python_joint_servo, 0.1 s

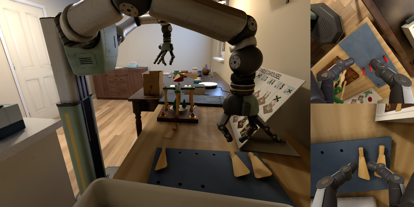R joints 103 45 -125 68 -66 19 123, 618 -431 103, 3 3 -100, 99 -15 2, 18, tips 0 -19 145, 23 102 129, 0 17 146, -23 103 129. L joints 144 57 -134 119 -80 24 -2, 446 340 282, 1 0 -100, 83 56 1, 30, tips 0 25 145, 23 -102 129, 0 -23 147, -23 -101 130. Torso joints 744. Base. Camera 389 -868 371, -4 95 -32, 100 3 -5
right.servo_j([1.793, 0.788, -2.188, 1.184, -1.154, 0.330, 2.143])
right.gripper.move(0.018)
right.move_thumb(0.000, -0.019, 0.145)
right.move_index(0.023, 0.102, 0.129)
right.move_middle(0.000, 0.017, 0.146)
right.move_ring(-0.023, 0.103, 0.129)
left.servo_j([2.516, 0.997, -2.341, 2.084, -1.402, 0.425, -0.036])
left.gripper.move(0.030)
left.move_thumb(0.000, 0.025, 0.145)
left.move_index(0.023, -0.102, 0.129)
left.move_middle(0.000, -0.023, 0.147)
left.move_ring(-0.023, -0.101, 0.130)
torso.move(0.744)
base.move(0.000, 0.000, 0.000)

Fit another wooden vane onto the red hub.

right.servo_j([1.736, 0.780, -2.185, 1.160, -1.103, 0.313, 2.140])
right.gripper.move(0.017)
right.move_thumb(0.000, -0.018, 0.145)
right.move_index(0.023, 0.103, 0.129)
right.move_ring(-0.023, 0.102, 0.130)
left.servo_j([2.518, 0.997, -2.341, 2.084, -1.404, 0.427, -0.037])
left.move_thumb(0.000, 0.024, 0.145)
left.move_ring(-0.023, -0.103, 0.129)
